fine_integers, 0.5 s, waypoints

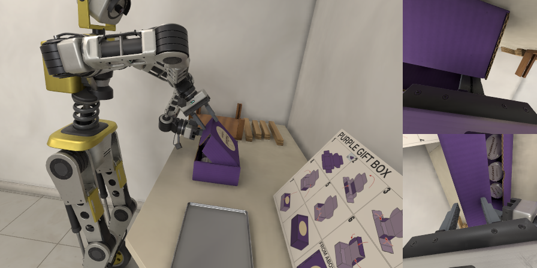R 449 44 1010, 66 2 -75, -75 -1 -66, 48. L 468 117 933, 99 3 -15, -3 100 -2, 2. Base. Camera 487 -885 1311, -7 93 -35, 99 11 10
44857,4446,101018,-18174,17816,-6652,4750,46842,11670,93275,-426,17185,32,208,0,0,0

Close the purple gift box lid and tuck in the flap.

45140,4340,100287,-18126,17770,-6727,4791,46795,11584,93289,-451,17304,6,2008,0,-3,-1
